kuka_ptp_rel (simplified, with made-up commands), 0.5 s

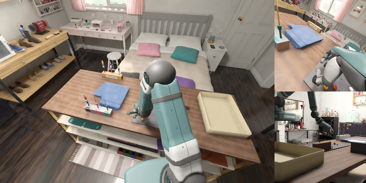R joints -10 43 127 -30 25, 518 114 898, 5 26 -96, 99 -16 1, 15, tips 17 25 106, 17 68 108, 6 43 74. Torso joints 722. Base. Head -8 47. Camera -7 162 1677, 69 -10 -72, -14 -99 0

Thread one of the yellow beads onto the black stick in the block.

PTP_REL {A1 7.03, A2 6.18, A3 2.95, A4 -9.28, A5 -0.41}
